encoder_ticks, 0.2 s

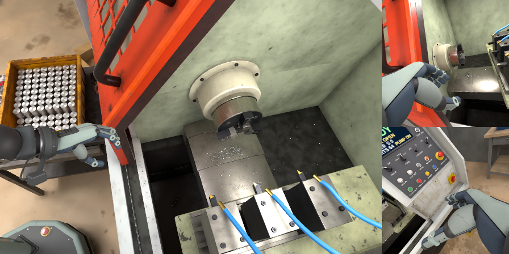R joints 152 44 97 120 68 -20 62, 379 -32 1226, 17 89 -43, 88 -33 -34, 81, tips 13 -10 103, 18 89 104, 3 90 105, -11 90 102. L joints 139 -18 -117 127 -71 -6 46, 310 504 1142, 54 9 -84, -14 -97 -20, 41, tips 13 -15 104, 18 -67 105, 3 -69 105, -10 -69 102. Torso joints 620. Camera 546 392 1689, -17 44 -88, 87 49 8
3774,2552,3154,3409,2817,1824,2759,81,13,-10,103,18,89,104,3,90,105,-11,90,102,3634,1847,718,3493,1241,1982,2569,41,13,-15,104,18,-67,105,3,-69,105,-10,-69,102,620

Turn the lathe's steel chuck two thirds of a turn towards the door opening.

3774,2551,3155,3409,2817,1823,2759,81,13,-10,103,18,89,104,3,90,105,-11,90,102,3573,1871,791,3420,1287,2047,2595,44,12,-11,104,18,-68,105,3,-69,105,-10,-68,102,620
